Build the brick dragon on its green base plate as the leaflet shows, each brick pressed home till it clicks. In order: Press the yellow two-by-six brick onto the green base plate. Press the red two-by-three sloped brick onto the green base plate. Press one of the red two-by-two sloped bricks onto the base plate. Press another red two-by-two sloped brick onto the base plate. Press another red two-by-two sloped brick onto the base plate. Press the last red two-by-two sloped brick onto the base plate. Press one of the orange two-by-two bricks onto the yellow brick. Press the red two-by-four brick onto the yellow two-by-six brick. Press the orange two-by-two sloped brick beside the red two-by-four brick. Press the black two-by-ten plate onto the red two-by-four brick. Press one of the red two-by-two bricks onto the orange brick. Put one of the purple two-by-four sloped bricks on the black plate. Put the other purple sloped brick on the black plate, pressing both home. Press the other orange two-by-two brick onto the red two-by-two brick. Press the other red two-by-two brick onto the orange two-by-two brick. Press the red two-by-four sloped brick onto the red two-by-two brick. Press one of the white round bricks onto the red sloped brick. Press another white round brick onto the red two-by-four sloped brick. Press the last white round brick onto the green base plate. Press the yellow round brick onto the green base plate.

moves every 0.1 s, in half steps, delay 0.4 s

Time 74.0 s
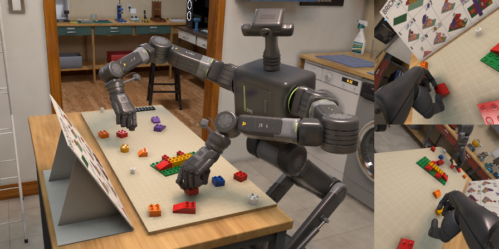C521 R449644608497600504560505420014t518527607i517568608m506544574r490540566l479539559e475583686 L513654517500600500586500551011t518472607i518436608m506456568r490460561l479460555e608597499

R475518517 L484490558500568502500
R491510506 L484492558500568500500m500499498r500499498
L483492556500570500500
L482492558500570500500
L482492556502568502500
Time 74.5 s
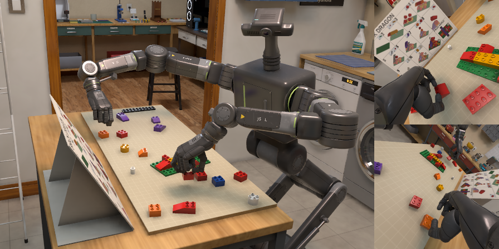C521 R427647622500600500560499420014t518527607i517568608m506544574r490540566l479539559e473591681 L509647529500600500599500510011t518472607i518437609m506456565r490458558l478458552e606595499

L482494560502568502500e445518512
L482498560500564500500e438514517
L483508556500556500500e440518519
L488518545500542500500
L495524527500526502500
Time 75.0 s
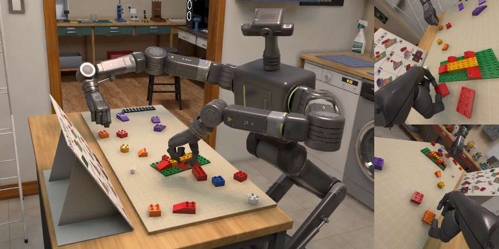C521 R425649623500600500560500420014t518527607i517568608m506544574r490540566l479539559e472593680 L504646543501600500589500454011t518472607i518436609m506455563r490458556l478458552e597598501

L500522512500512502500
L502514502
L502506500
L502500500500500500500
hold
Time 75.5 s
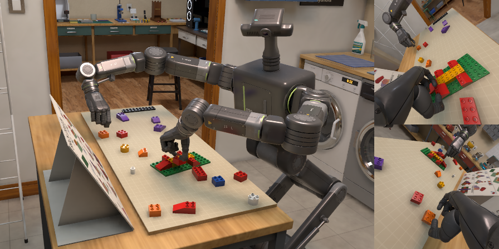C521 R425649623500600500560500420014t518527607i517568608m506544574r490540566l479539559e472593680 L500649555500600500561500421011t518472607i518436609m506455563r490458556l478458552e584603505

hold
hold
R504498499
L504498497
L506498497
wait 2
L502498500
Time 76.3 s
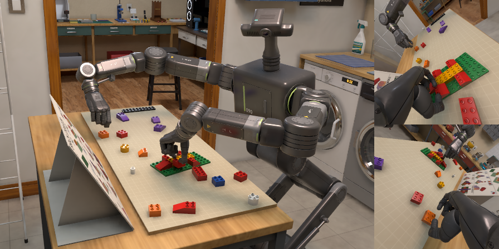C521 R425649623500600500560500420014t518527607i517568608m506544574r490540566l479539559e472593680 L500651555500600501560500420011t518472607i518436609m506455563r490458556l478458552e584603505

hold
L502502502500502500500
L501512504500504502500
L501514506502504502500
L501510504
L502502502500502502500
L503502504
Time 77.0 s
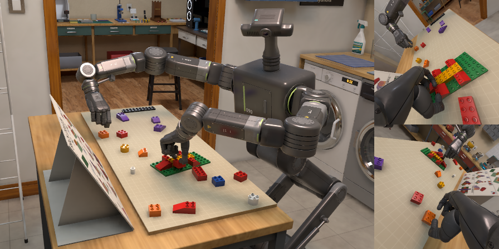C521 R426649623500600500560500420014t518527607i517568608m506544574r490540566l479539559e472593680 L501651555500600501560500420011t518472607i518436609m506455563r490458556l478458552e585603505

hold
L500502502
L500500498
L504500497
hold
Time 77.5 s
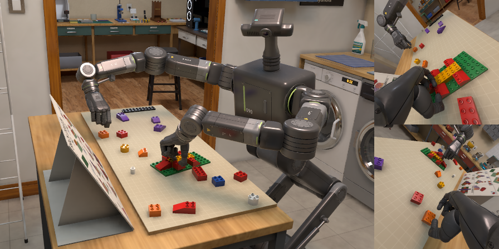C521 R426649623500600500560500420014t518527607i517568608m506544574r490540566l479539559e472593680 L500653556499600501558502419011t518472607i518436609m506455563r490458556l478458552e584605505

L504502499
L502504500
L502508502
hold
L504508501
hold
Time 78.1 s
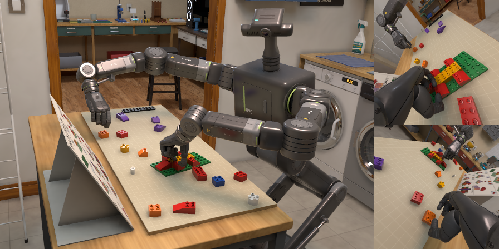C521 R425649623500600500560500420014t518527607i517568608m506544574r490540566l479539559e472593680 L500653556499600501558502419011t518472607i518436609m506455563r490458556l478458552e584606505

hold
L504504501t501496498i501505498
L504500501t500500501i500501500
L502496502500500498500t500501500i500499500
L504492499t500502500i500498500
L509488496507500505500t500503500i500497500
L517486491514500512500t500502500i500497500m500501504r500502502l500501501
L526500487524498518500i499498500m500502507r500502506l501503503e557534480
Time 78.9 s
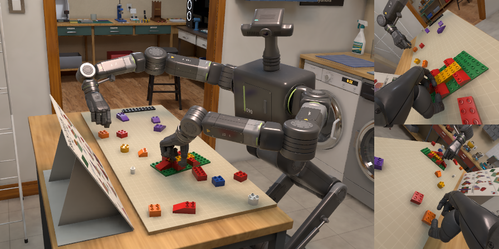C521 R425649623500600500560500420014t518527607i517568608m506544574r490540566l479539559e472593680 L500654556499600501558502419011t518472607i518436608m506455563r490458556l478458552e584606505

L528514485528498521500t500499499m500502507l500501503e566546480
L520528488521500515500i499500499m500500506l501501506
L508532497m500499505r500500502
L502528502502500502500r500500502
L502528502r500500502
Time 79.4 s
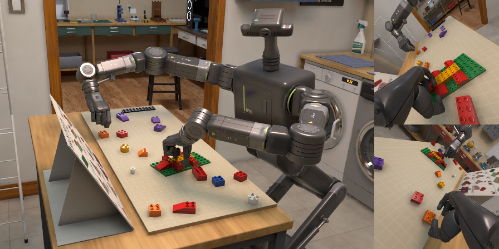C521 R425649623500600500560500420014t518527607i517568608m506544574r490540566l479539559e472593680 L502652555493599510558512419015t518474607i518433608m506456567r490459559l478460553e590609502

L504524499i500499503r500500502l500500501
Li499499505
hold
Li499499506
Li499498507
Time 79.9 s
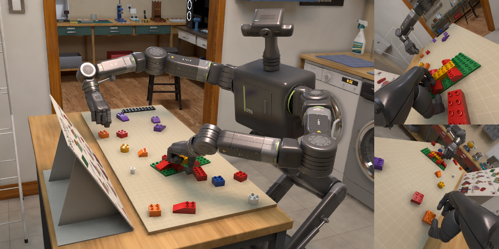C521 R426649623500600500560500420014t518527607i517568608m506544574r490540566l479539559e472593680 L504657555485597520557525422014t518473606i518433604m506456574r490460564l479461559e597616501

L504514497
L504500497i499497508
L504490499
L502486500
R502506502 L502480500498496498500i499496503
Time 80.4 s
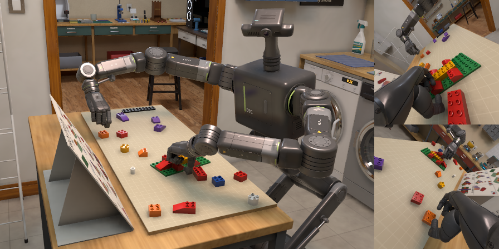C521 R426649623500600500560500420014t518527607i517568608m506544574r490540566l479539559e472593680 L504656555484597520557526422014t518473606i518433605m506456574r490460565l479461559e597616501

R503524504 L504470501498490498500i499497501
R503536504 L512464500495476495500i500500498r500500501e519458493
R502532502 L522468496493456493500i501502496
R502520500t500504500i501495500 L529474491490442492500
R504510499 L533484490492436489500i500501498
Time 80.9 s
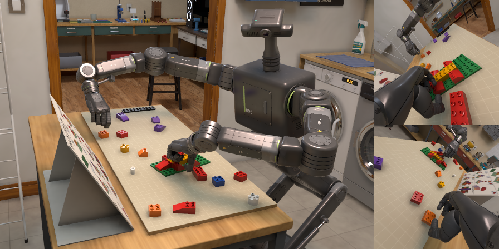C521 R425651623500600500560500420014t518527607i517568608m506544574r490540566l479539559e472594680 L505652554486597519559524423015t518473606i517430612m506456574r490460565l479461559e597613501

Rt500504499i501494499 L531490490494436487500
Rt500501500i501495500 L530494489496434487500
Rt500497499i500497500 L530494489496434487500
R502498502t500501499i500498499m500500499r500500499 L530494489498434486500
R500496502t500504497i500496497m500500497r500500497l500501498 L528494489498440488500e491478504
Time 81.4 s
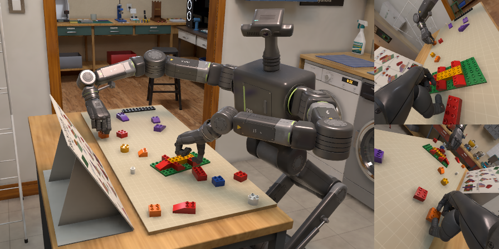C521 R426656623500600500560500420009t518529607i518563608m506544574r490540566l479539559e472596680 L510648552487599507586514451014t518473606i517432608m506456574r490460566l479461559e604602499

R500494502t501507497i501494496l501500497 L528498489498450490500e491484504
R504486499t500505498i501494498m500500497r500500497l501500497 L525504490501464492500e494490503
R508476497t500503499i501495499m500500497r500500497l501501498 L519512493501480494500
R522462488t500502499m500500497r500500497l500500498 L511510496500492498500
R548452473m500500497r500500497l500500498e508462523 L508508499500498498500
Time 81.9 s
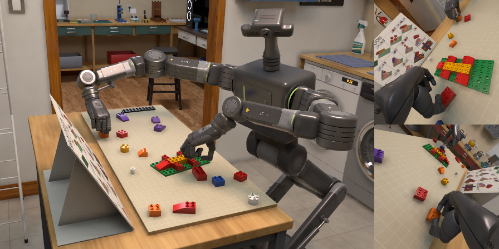C521 R425656623500600500560500420007t518530606i518562607m506544572r490540564l479539557e472596680 L518647548497600500600503505014t518473606i517432608m506456574r490460566l479461559e606595499

R576450458m500500497r500501497l500501498e514452534
R602456443
R614468435
R620480430t500503498i501494497m500501498r500501499l500501499
R620484430t500504498r500501498
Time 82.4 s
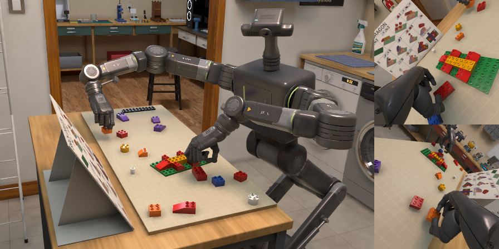C521 R431649619500600500560500420007t518530607i518562608m506544568r490540560l479540554e473592683 L521649547500600500599500515014t518473606i517432608m506456574r490460566l479461559e606595499

R622484430i501493496m500501498l500501499
R622484430t500506497i502492496r499501498l500500499
R622486430e506466464
R622484430t499504497i501494497m501500499r500501499l500500499e508460454
R622486432t499505497e511456447
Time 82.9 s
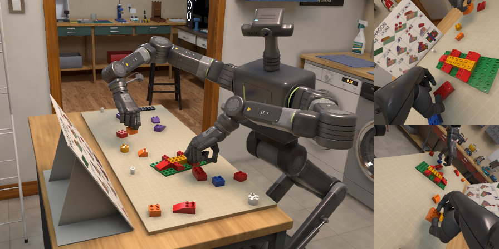C521 R459642603499600501560501420008t518530607i518562608m506545564r490542557l478542552e476582688 L521649547500600500599500515014t518473606i517432608m506456574r490460566l479461559e606595499

R620488432t500506497i501493496m500500499
R618496432498498498500i501492496
R605508439t500507496
R587524452t500508496i502490496
R558534469
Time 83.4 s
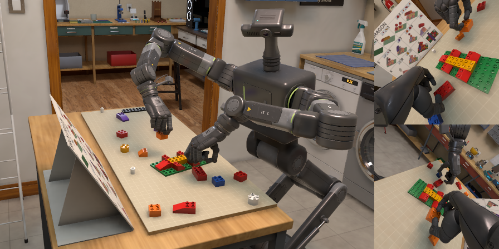C521 R489639586500600501560501420008t518530607i518562608m507545563r490543556l478542551e478573679 L521649547500600500599500515014t518473606i517432608m506456574r490460566l479461559e606595499

R532534486t500507497i502491496
R511522496t500504498i501494497
Rt500503498m500500501l501500501
Rm500500502r500500501
hold
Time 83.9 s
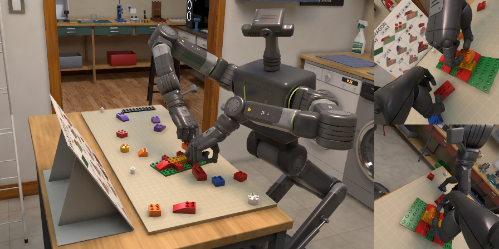C521 R510644573500600500561500421008t518530607i518561609m506545563r490543556l478542551e481567662 L521649547500600500599500515014t518473606i517432608m506456574r490460566l479461559e606595499

Rl500499501 L500498502
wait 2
R498500502 L499498504
R499500504
hold
L500498502
R500498502
